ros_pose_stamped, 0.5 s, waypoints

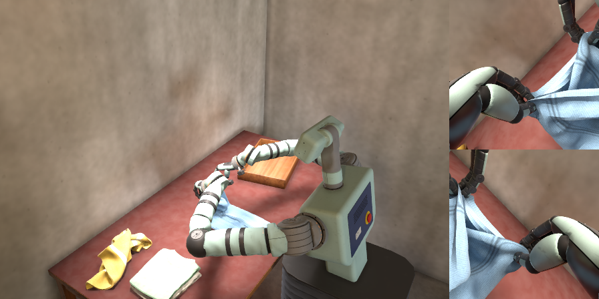R 605 -74 133, 19 16 -97, 96 17 21, 0, tips 13 37 102, 17 48 105, 3 49 104. L 604 60 134, 19 -15 -97, -96 18 -22, 0, tips 15 -35 103, 19 -48 105, 3 -47 105. Base. Camera -277 1127 1151, 50 -71 -50, -82 -57 -2
right_pose: {position: {x: 0.6050, y: -0.0739, z: 0.1334}, orientation: {x: 0.633, y: 0.765, z: 0.121, w: 0.023}}
right_gripper: {position: 0.0000}
right_thumb: {thumb_x: 0.0130, thumb_y: 0.0367, thumb_z: 0.1018}
right_index: {index_x: 0.0166, index_y: 0.0484, index_z: 0.1047}
right_middle: {middle_x: 0.0033, middle_y: 0.0490, middle_z: 0.1042}
left_pose: {position: {x: 0.6041, y: 0.0597, z: 0.1336}, orientation: {x: -0.630, y: 0.767, z: -0.121, w: 0.024}}
left_gripper: {position: 0.0000}
left_thumb: {thumb_x: 0.0147, thumb_y: -0.0355, thumb_z: 0.1027}
left_index: {index_x: 0.0195, index_y: -0.0483, index_z: 0.1048}
left_middle: {middle_x: 0.0034, middle_y: -0.0472, middle_z: 0.1052}
base: {forward: 0.0000, left: 0.0000, turn_left: 0.000}

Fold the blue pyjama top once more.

right_pose: {position: {x: 0.5714, y: -0.0731, z: 0.1487}, orientation: {x: 0.631, y: 0.762, z: 0.138, w: 0.040}}
right_thumb: {thumb_x: 0.0150, thumb_y: 0.0521, thumb_z: 0.0946}
right_index: {index_x: 0.0166, index_y: 0.0338, index_z: 0.0985}
right_middle: {middle_x: 0.0037, middle_y: 0.0432, middle_z: 0.1014}
left_pose: {position: {x: 0.5704, y: 0.0607, z: 0.1493}, orientation: {x: -0.631, y: 0.762, z: -0.138, w: 0.039}}
left_thumb: {thumb_x: 0.0155, thumb_y: -0.0534, thumb_z: 0.0937}
left_index: {index_x: 0.0171, index_y: -0.0343, index_z: 0.0987}
left_middle: {middle_x: 0.0036, middle_y: -0.0397, middle_z: 0.1017}
base: {forward: 0.0000, left: -0.0001, turn_left: 0.000}
